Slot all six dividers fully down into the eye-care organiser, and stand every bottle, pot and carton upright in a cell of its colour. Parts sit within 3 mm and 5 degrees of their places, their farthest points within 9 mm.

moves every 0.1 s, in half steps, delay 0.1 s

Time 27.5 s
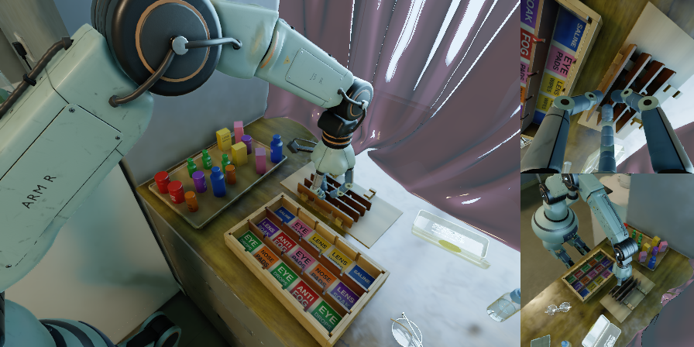C543 R539627365500600499575501566015t500484647i514508646m487508647e475522323

hold
hold
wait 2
R500508500502498500500
R500516498
R500522498
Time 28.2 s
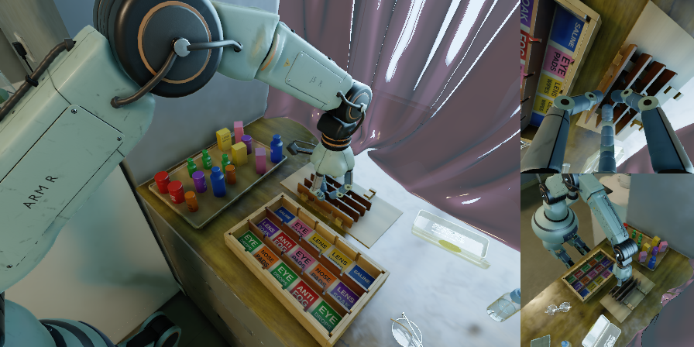C543 R539628365500600500575500566015t500484647i514508646m487508647e476523324

R500526500
R500520502
R500512500t500505500i496498500m504497500
R500506500
Rt500505500i496498500m504497500
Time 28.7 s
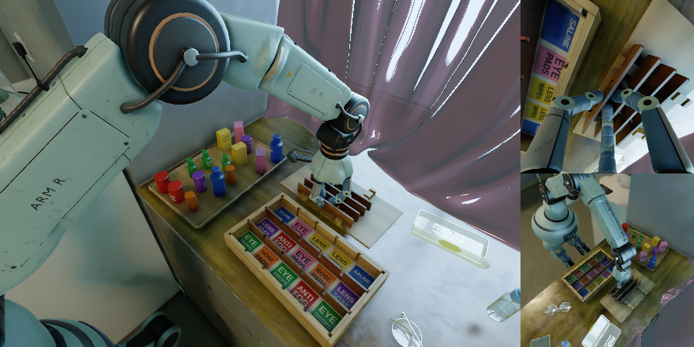C543 R539633365500600500575500566011t500487647i512507647m488507647e477526325

R500500500t500501500i495497500
Rm500500499
Rt500500499i495497499m500500499
Rt500503499i498498499m502499499
R500498500t500514493i485490489m516490490
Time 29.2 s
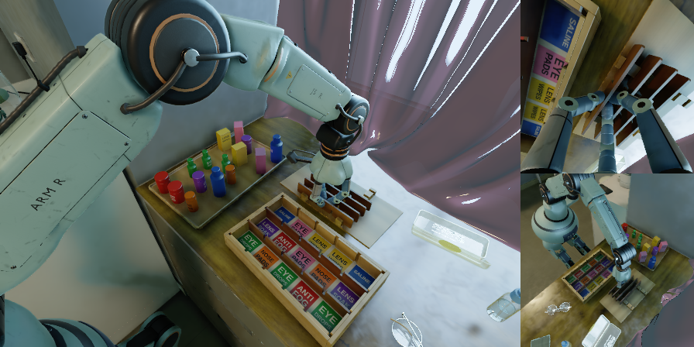C543 R539634365500600500575500566007t500487647i508505647m490506647e477526324

R500484500t500525485i473483476m529483478
R500468500t500531478i467479466m533480469
R500450496500504500500
R497442488500512500500t500529479
R492458474500526500500
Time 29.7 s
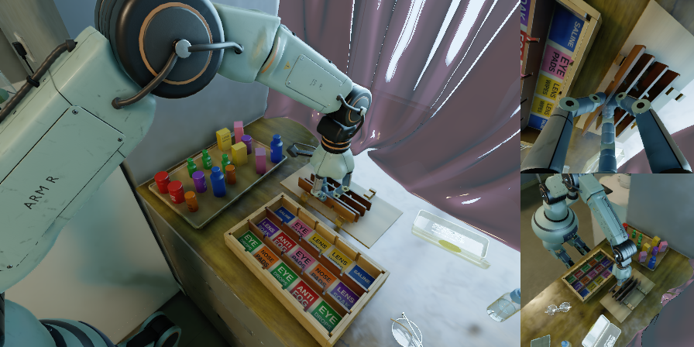C543 R539627365500600500576500565000t500490646i505504645m495505644e475522323

R488482463500540502500
R485496453500550502500
R482500445500558500500
R480500443500560500500
R482498441500562500500
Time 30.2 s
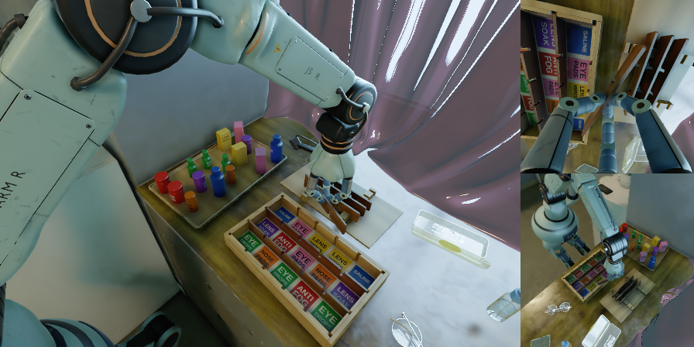C543 R535622354500600500595500531000t500490646i505504645m495505644e471513317

R482500441498562500500
R480500443498562502500
R480500441500562502500
R482500441500560500500
R482500441500560500500
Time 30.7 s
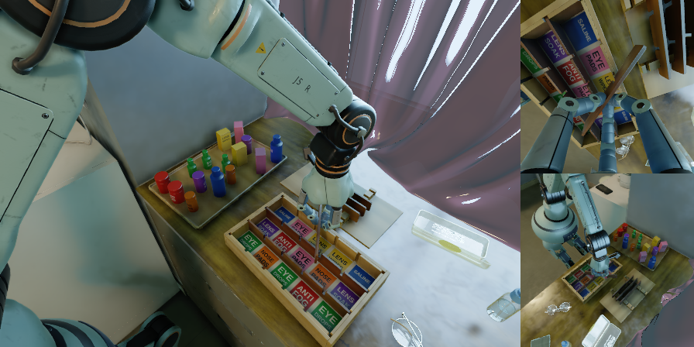C543 R530621338499600500596501473000t500490646i505504645m495505644e468506310

R482498445500560500500
R483500453498552500500
R488504463498540500500
R492510474500526502500
R497512488500512500500
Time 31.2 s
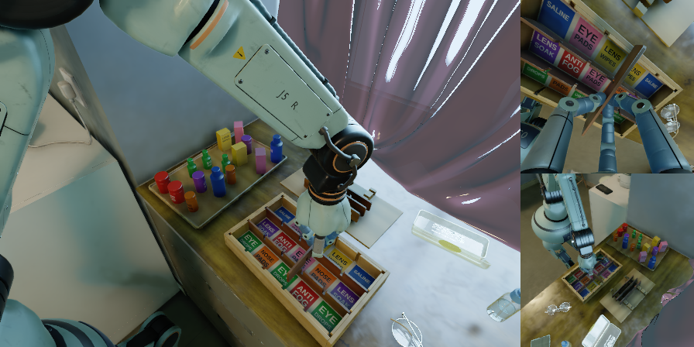C543 R526622324500600500571500429000t500490646i505504645m495505644e464501305

R498510496498504500500
hold
R500500500500500500500
hold
hold
R500504500
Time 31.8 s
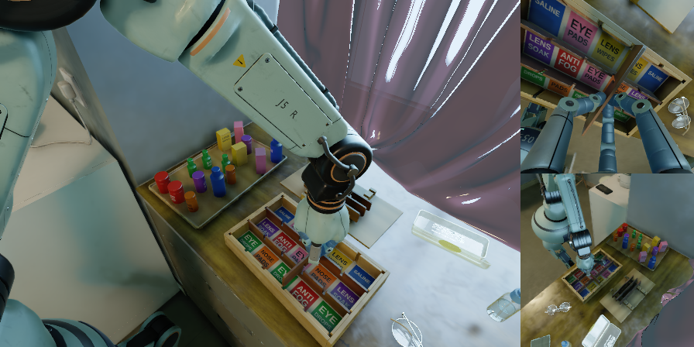C543 R525624323500600500566500425000t500490646i505504645m495505644e465502304

R498506500
R498510500
R500514500
R502512502
R502508504
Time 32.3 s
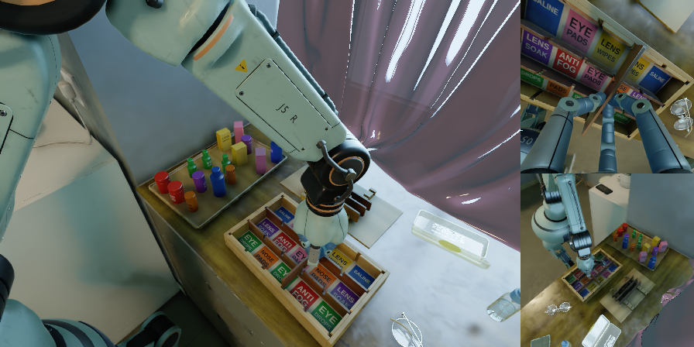C543 R525626323500600500566500425000t500490646i505504645m495505644e466502305

R502506502
R500508500
R500510500
R500512500
Rt500528480
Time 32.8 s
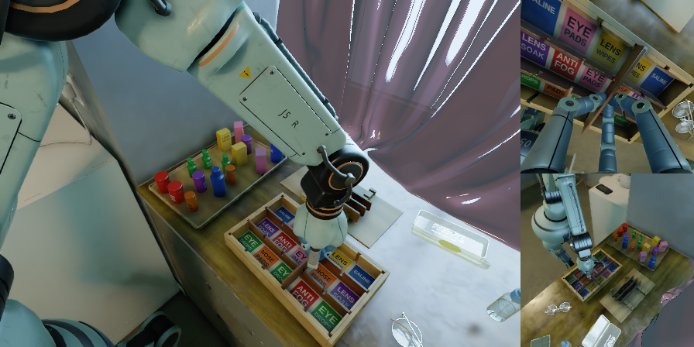C543 R525628323500600500566500425000t500490646i505505645m495505644e467504305

hold
hold
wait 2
Rt500515491i482488486m518489487
Rt500499500i499500500m501500500
Rt500498500i502501500m498501500
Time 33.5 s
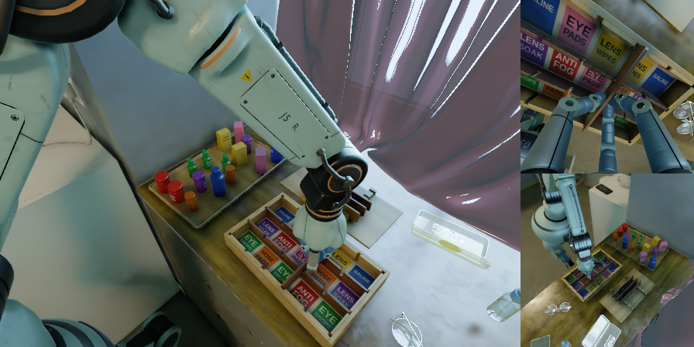C543 R525628323500600500566500425000t500490646i505505645m494505645e467504305

Rt500497500i503502500m497502500
hold
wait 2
Rt500501500
R500494500500500502500t500489500i513506500m489506500
R500482500504500504500t500487500i515507501m486507501
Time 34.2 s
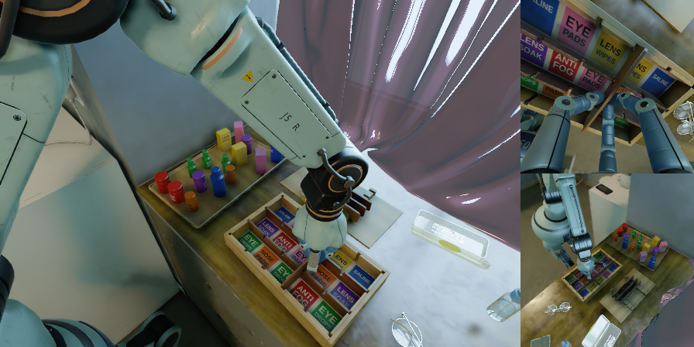C543 R525629323500600500566500425008t500486646i508507646m491507645e467504305

R500472502506500506500t500488500i513506501m487506501
R502470506506500506500i507503501
R503478516506500506500
R504488524506502506500i502500500m498500501
R504496524504502506500
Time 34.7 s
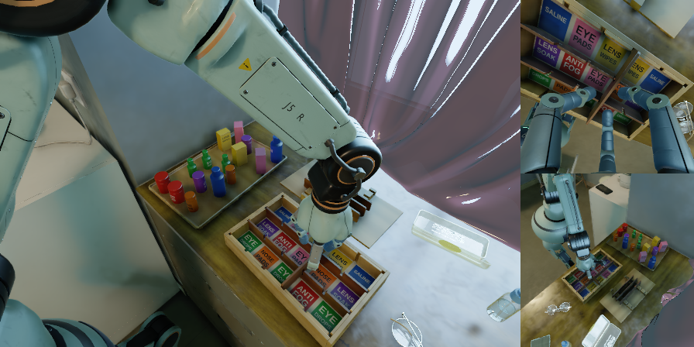C543 R525622325495600505566507425038t500472646i523514647m477514646e466502304

R501500516
R501506510
R500514504
R500520500
R500522498
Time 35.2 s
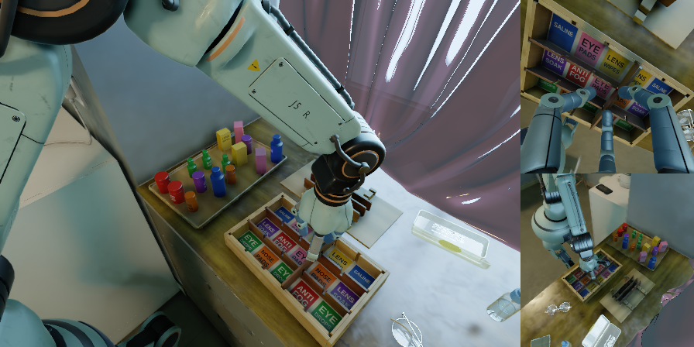C543 R526623329493600507565510425039t500472646i524513646m476514647e468504305

R500522500
R500522500m500501500
R500524500i501501500
R500526500
R500522500
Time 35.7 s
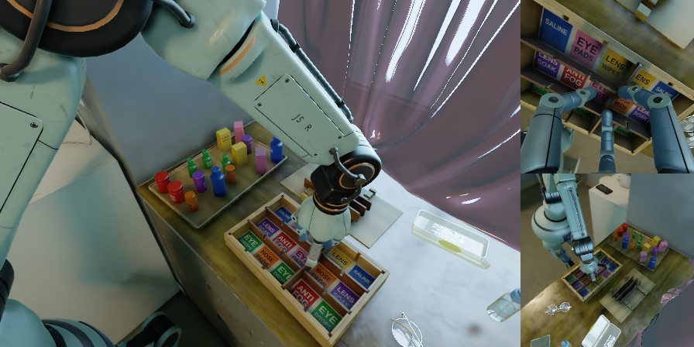C543 R526629329493600507565510425039t500472646i524513646m476513646e470506306

hold
R498514500i501502502
Rm499502502
Ri502503503
R498506500
R498492502502498502500m499503502
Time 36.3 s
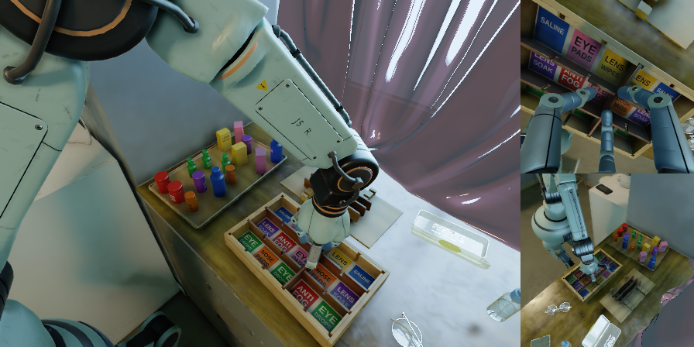C543 R526630329493600506565509425038t500472646i523513645m476513646e471507306

R502480506502492502500t500511501i492496501m508496501
R507474514500484500500i490493500m510493500
R512478527498470498500t500507500i493495499m506496499
R519490543498454498500t500502499i497498498m503498498
R523500553498444498500t500507497i492495496m508495496
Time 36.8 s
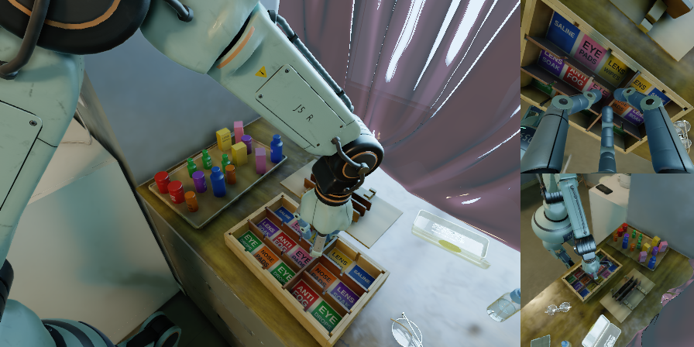C543 R527625332493600506575509434021t500482647i516509647m484510647e469506307

R526500554500442496500t500502500i498499500m502498500
R524500557500440496500t500506497i491495496m508495496
R524500557500438496500t500513493i482490489m517490490
R526500556500440496500t500498501i502501501m498502501
R524502555500440496500m493504505
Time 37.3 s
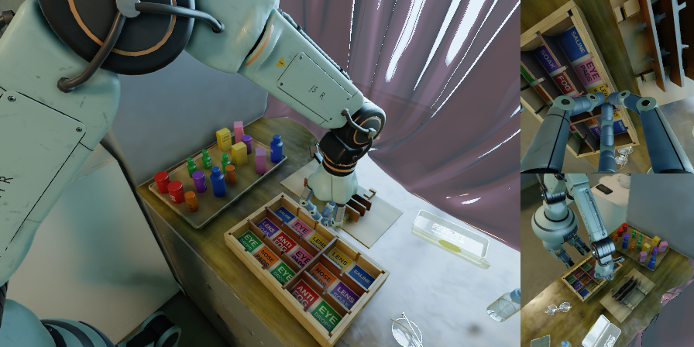C543 R534625348494600500599506489000t500491642i506503642m494503642e474515316

R524502555502440496500m493505504
R524500555502442496500
R523500553502442496500
R523500553502442496500
R519502545502450498500
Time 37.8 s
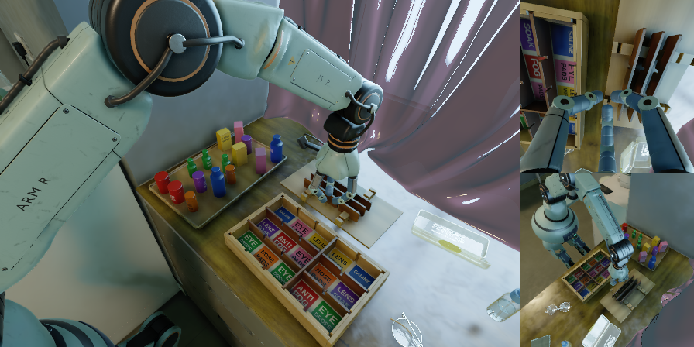C543 R540625361497600499592503539015t500484646i513507646m486508646e477522322

R514504533502462498500
R509508521502476498500
R505512510502490498500
R502512504
R500506502
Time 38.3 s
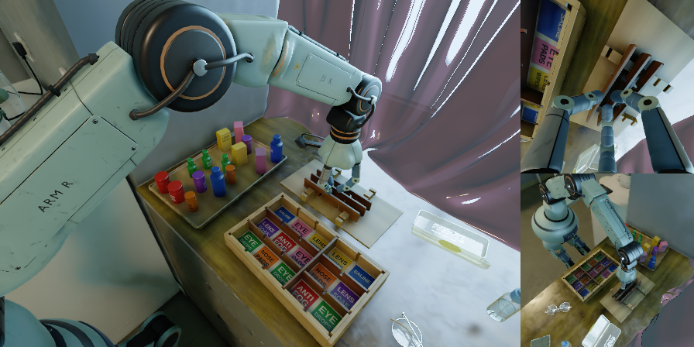C543 R544627370500600499575501566015t500484646i513507646m486508646e479529326

R500502500500500500500
hold
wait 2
R500508500
R500516500500498500500
R500522500
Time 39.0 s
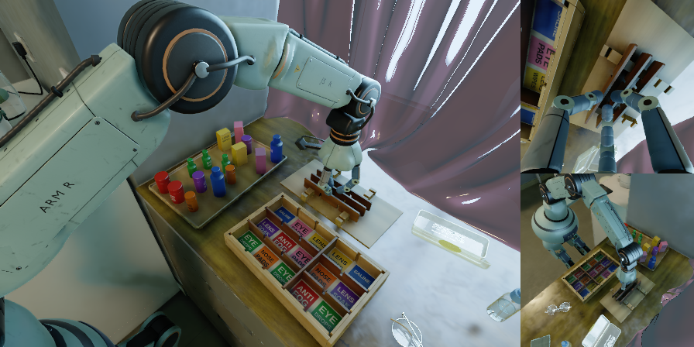C543 R544628370500600500575501566015t500484646i513507646m486508646e479529326

R500526500
R500522500
R500512500
hold
hold
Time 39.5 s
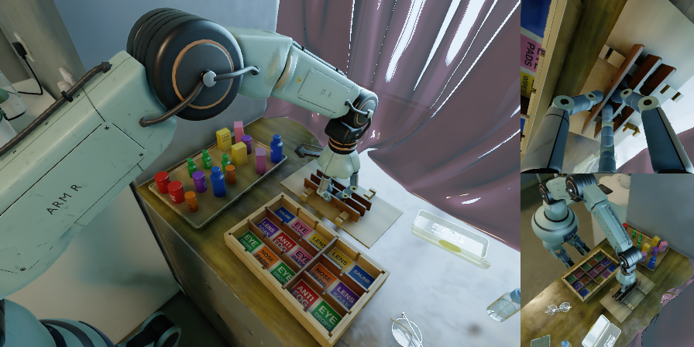C543 R544633370500600499575501566015t500484646i513507646m486508646e480532327

Rt500504500i497498500m504498500
hold
Rt500504500i496498500m504498500
Rt500501500i496498500m504497500
Rt500499500i496498500m504497500
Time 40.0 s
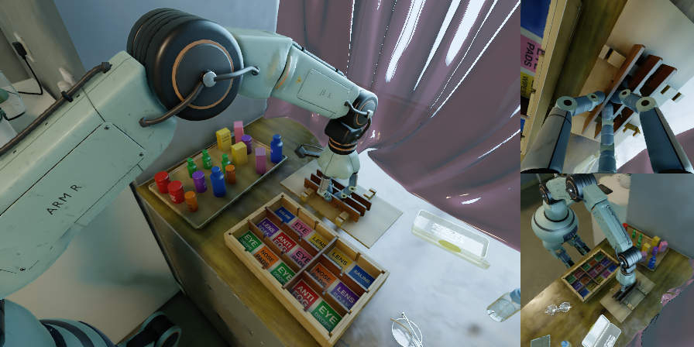C543 R544633370500600500575501566009t500487647i511506646m489507647e480532327

Ri496497500m500499500
Ri495497500
Rt500501499i497498499m501499499
Rt500513494i486492490m516491491
Rt500524486i474484477m529484478
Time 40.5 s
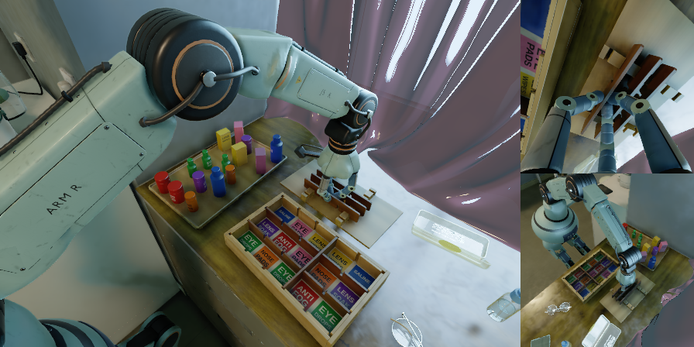C543 R544633370500600500575501566006t500486647i506504647m491505647e480532327

Rt500530479i467480465m535480466
Ri468481467
Ri468481467m533481467
hold
Rt500528481
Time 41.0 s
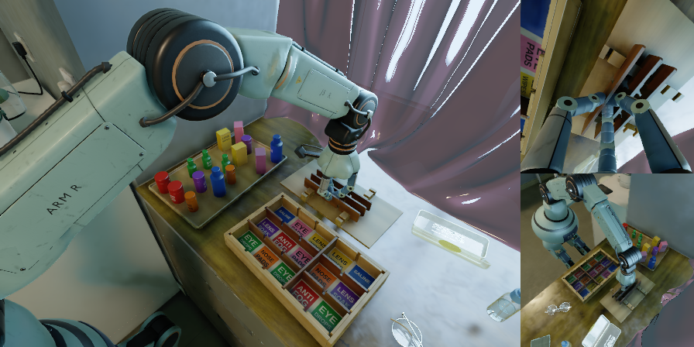C543 R544633370500600500575501566000t500489645i505504645m495504645e480532327

R500498500
R500486500
R500468498
R498448494500504500500
R497440486500512500500
R494460468500526500500
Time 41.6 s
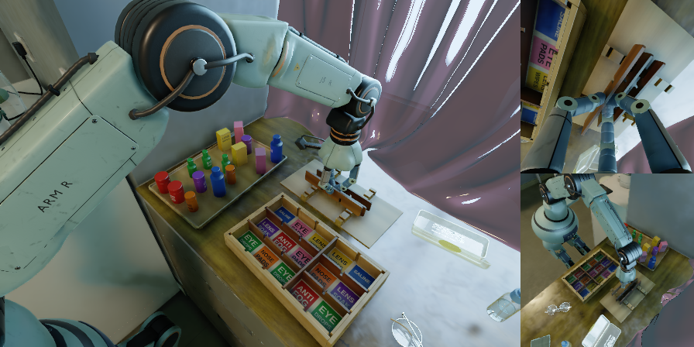C543 R544625369500600500576500564000t500489645i505504645m495504645e478528325

R493482448500540500500
R490496435500550502500
R487500427500558500500
R487500423500560500500
R487498421500562500500
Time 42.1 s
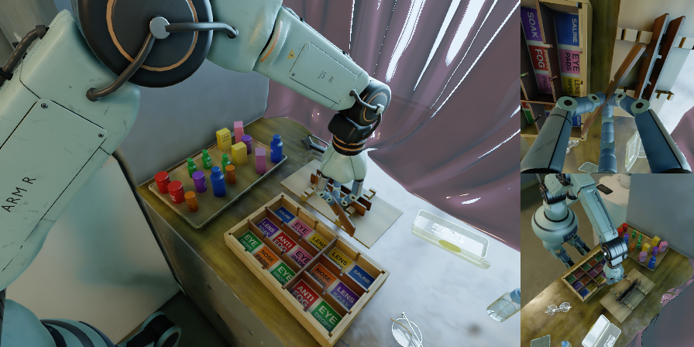C543 R541622353500600500597500525000t500489645i505504645m495504645e475517318

R487500423498562500500
R487500423498562502500
R487500423500560502500
R487498423500560500500
R487498423498560500500
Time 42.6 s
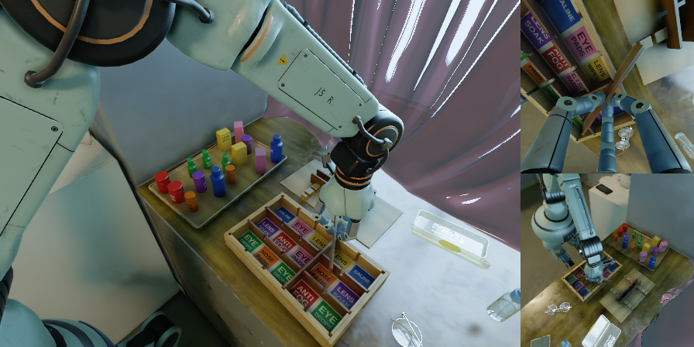C543 R538621331499600500594501467000t500489645i505504645m495504645e472509308

R487500425498560500500
R490502435498552500500
R493504446498542500500
R496508466500526500500
R497512484500512500500
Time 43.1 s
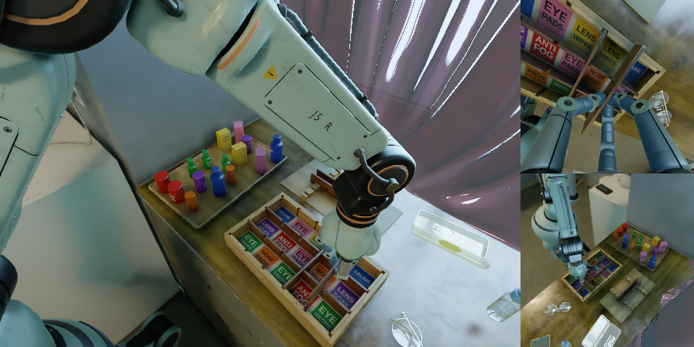C543 R535622313499600500568500426000t500489645i505504645m495504645e470504301

R498510496
hold
R500500500
R500500500500500500500
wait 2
R500502500
R500506498498500502500
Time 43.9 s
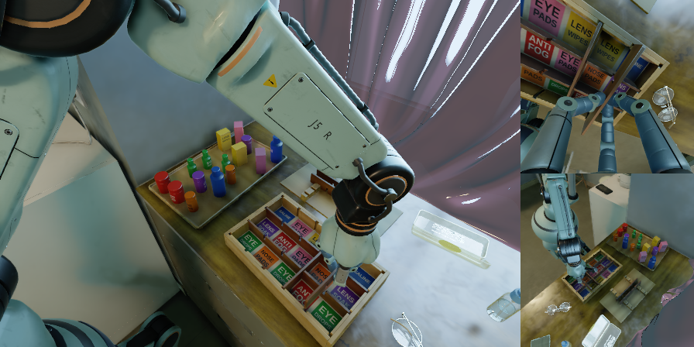C543 R535624312500600500566500425000t500489645i505504645m495504645e470504301

R500512498
R502514500
R502510502
R502508504
R502508502
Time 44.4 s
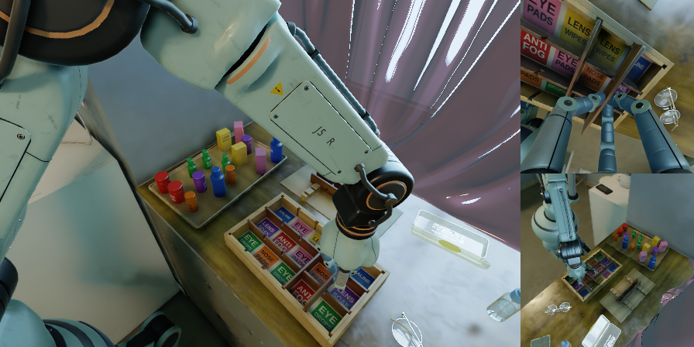C543 R535626312499600499566500425000t500489645i505504645m495504645e472506301

R502508500
R500510500
R500510500
R500508500
hold
